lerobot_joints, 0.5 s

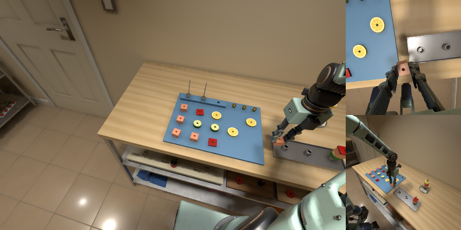R joints 43 22 27 118 -14 44 -17, 421 -142 117, 0 1 -100, 16 -99 -1, 30. Torso joints 389. Base. Camera -7 156 659, 60 18 -78, 28 -96 0
{"j1.pos": 43.5, "j2.pos": 21.7, "j3.pos": 27.1, "j4.pos": 117.7, "j5.pos": -13.6, "j6.pos": 43.5, "j7.pos": -17.3, "grip.pos": 22, "t1.pos": 388.8, "forward.pos": 0.0, "left.pos": 0.0, "turn_left.pos": 0.0}

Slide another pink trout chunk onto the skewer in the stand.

{"j1.pos": 52.0, "j2.pos": 27.6, "j3.pos": 25.2, "j4.pos": 100.3, "j5.pos": -13.6, "j6.pos": 54.9, "j7.pos": -26.8, "grip.pos": 20, "t1.pos": 389.4, "forward.pos": -0.1, "left.pos": -0.1, "turn_left.pos": 0.0}
